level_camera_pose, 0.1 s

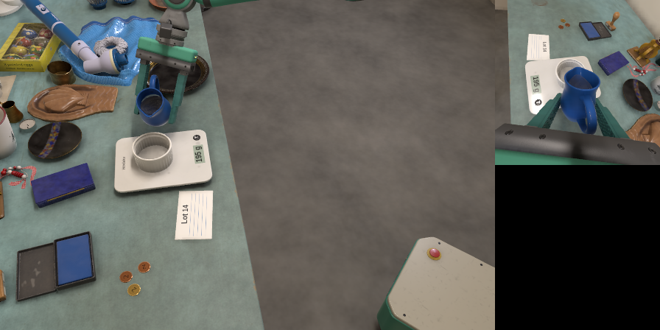R -214 707 787, -24 82 -52, -96 -13 24, 74. Camera 1547, 0 75 66, 100 -1 0
R446677447476582448404487524074

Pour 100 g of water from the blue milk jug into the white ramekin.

R447677446476582448404487524064
